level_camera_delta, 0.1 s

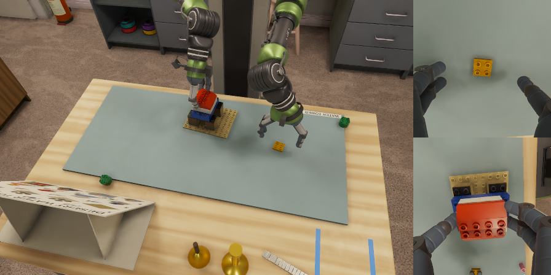R -66 697 698, 0 100 3, 34 -3 94, 57, tips 0 -38 145, 12 36 146, -12 36 146. L 182 755 560, -1 100 0, 89 1 -45, 98, tips 0 58 146, 12 -57 147, -12 -57 147. Base. Camera 816, -5 80 60, 100 6 0

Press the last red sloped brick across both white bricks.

R502501501500500500486t500536490i500470491m500471491 L499501500500500500481t500489500i500511500m500511500
